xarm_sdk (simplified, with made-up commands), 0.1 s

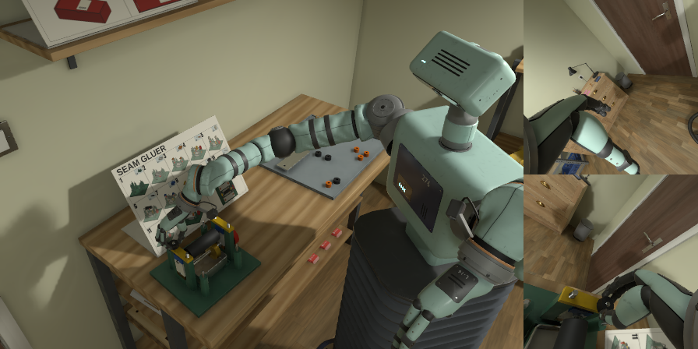R 658 -158 158, 0 1 -100, 99 16 0, 16, tips 9 26 104, 21 53 105, 5 57 105. L 318 392 475, 0 0 -100, -94 -34 0, 81, tips 13 10 103, 18 -89 104, 3 -90 105. Base. Camera 608 659 992, -18 -77 -61, -97 23 0
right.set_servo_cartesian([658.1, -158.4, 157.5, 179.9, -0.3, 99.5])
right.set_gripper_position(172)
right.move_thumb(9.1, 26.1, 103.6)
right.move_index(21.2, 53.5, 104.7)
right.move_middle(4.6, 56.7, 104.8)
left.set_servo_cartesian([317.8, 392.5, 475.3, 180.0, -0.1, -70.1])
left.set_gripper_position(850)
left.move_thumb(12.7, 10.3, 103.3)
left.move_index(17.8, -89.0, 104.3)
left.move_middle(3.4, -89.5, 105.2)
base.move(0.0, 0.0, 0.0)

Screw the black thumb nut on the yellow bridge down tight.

right.set_servo_cartesian([658.9, -159.1, 158.0, 180.0, -0.2, 90.5])
right.set_gripper_position(19)
right.move_thumb(17.4, 58.4, 87.0)
right.move_index(17.3, 37.4, 98.0)
right.move_middle(4.3, 39.0, 96.8)
left.set_servo_cartesian([317.8, 392.3, 475.4, 180.0, -0.1, -70.1])
base.move(-0.1, 0.0, 0.0)
